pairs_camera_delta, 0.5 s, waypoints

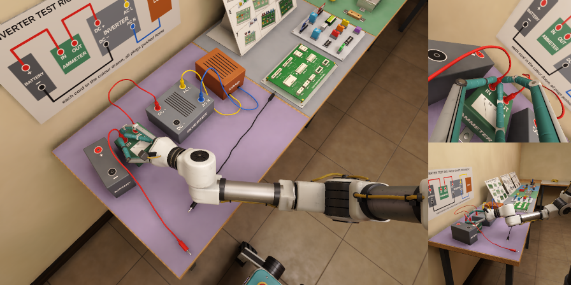R -275 -20 832, -83 -29 48, 45 -85 27, 9, tips 0 -14 199, 10 6 199, -6 5 198. Base. Camera 819, 3 -47 -88

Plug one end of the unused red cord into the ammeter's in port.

position x=+0 y=-2 z=+1 rotation rx=-1.6 ry=+2.5 rz=-1.4 grip=-9 thumb thumb_x=+0 thumb_y=+5 thumb_z=-1 index index_x=-4 index_y=-4 index_z=-1 middle middle_x=+2 middle_y=-4 middle_z=-1 | base forward=+0 left=+0 turn_left=+0.0
